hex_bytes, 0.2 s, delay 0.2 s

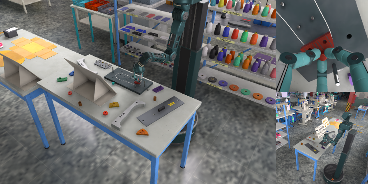R -3 1142 1602, -1 100 1, 99 1 -13, 9, tips 0 -12 152, 12 7 152, -11 6 152. Base. Camera 1204, -1 62 78, 100 1 0

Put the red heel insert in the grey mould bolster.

7FF7FD851800800800FFF800800800800800800800800800800800800
